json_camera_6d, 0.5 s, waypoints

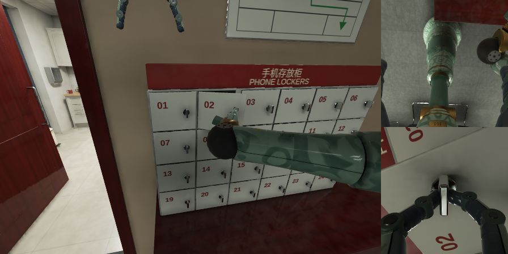R 123 -31 417, 34 -34 88, -28 85 44, 0, tips 0 -6 95, 0 5 95. L -66 -173 238, 0 93 36, 98 -6 17, 83, tips 0 50 96, 0 -49 97. Camera 1395, 0 -93 -36
{"right": {"position": [0.123, -0.031, 0.417], "rotation": [0.896, 0.399, -0.196, -0.285, 0.853, 0.437], "gripper": 0.000, "thumb": [0.000, -0.006, 0.095], "index": [0.000, 0.005, 0.095]}, "left": {"position": [-0.066, -0.173, 0.238], "rotation": [-0.179, -0.351, 0.919, 0.984, -0.063, 0.167], "gripper": 0.083, "thumb": [0.000, 0.050, 0.096], "index": [0.000, -0.049, 0.097]}}

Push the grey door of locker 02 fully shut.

{"right": {"position": [0.126, -0.034, 0.424], "rotation": [0.962, 0.053, -0.268, 0.044, 0.938, 0.343], "gripper": 0.000, "thumb": [0.000, 0.024, 0.067], "index": [0.000, -0.030, 0.050]}, "left": {"position": [-0.067, -0.173, 0.238], "rotation": [-0.179, -0.352, 0.919, 0.984, -0.064, 0.167], "gripper": 0.083, "thumb": [0.000, 0.050, 0.096], "index": [0.000, -0.049, 0.097]}}
